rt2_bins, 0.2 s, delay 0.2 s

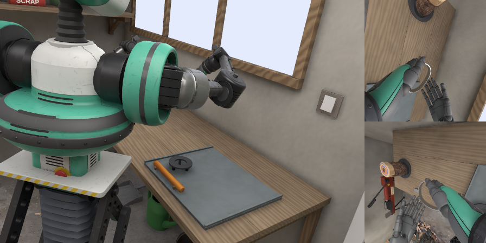R 627 -134 325, -11 98 -16, 43 -10 -90, 30, tips 55 104 75, 26 143 97, 4 154 102, -17 145 97, -40 123 85. L 628 -87 326, 35 -93 -16, -35 -28 89, 29, tips 55 -104 74, 27 -143 97, 4 -153 102, -18 -145 97, -40 -123 85. Base. Camera -632 -393 643, 91 16 -38, 21 -97 11

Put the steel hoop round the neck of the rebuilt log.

0 128 128 128 128 128 128 217 128 128 128 128 128 128 128 128 128 128 128 128 128 128 128 128 128 128 128 128 128 177 128 128 128 128 128 128 129 127 128 128 128 128 128 128 128 157 155 128
